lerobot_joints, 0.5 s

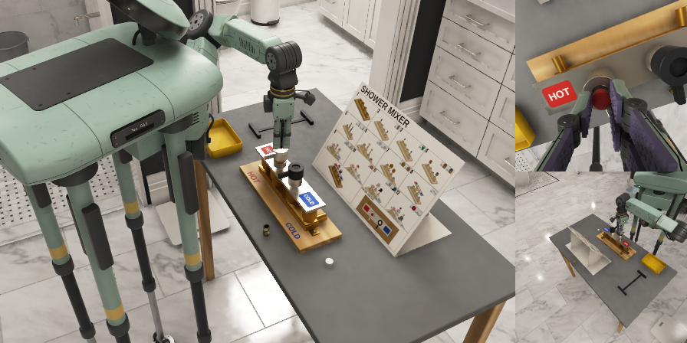R joints -43 113 53 136 48 96 -63, 428 -155 192, 0 0 -100, -65 -76 0, 17. Torso joints 619. Base. Camera -420 -903 1022, 55 54 -64, 70 -71 0
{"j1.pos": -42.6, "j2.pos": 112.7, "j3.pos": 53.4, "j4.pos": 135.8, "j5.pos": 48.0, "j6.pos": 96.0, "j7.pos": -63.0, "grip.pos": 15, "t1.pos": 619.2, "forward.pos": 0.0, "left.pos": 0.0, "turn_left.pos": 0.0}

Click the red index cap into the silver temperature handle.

{"j1.pos": -42.6, "j2.pos": 112.2, "j3.pos": 54.8, "j4.pos": 137.1, "j5.pos": 49.3, "j6.pos": 94.8, "j7.pos": -63.3, "grip.pos": 11, "t1.pos": 619.2, "forward.pos": 0.0, "left.pos": 0.0, "turn_left.pos": 0.0}
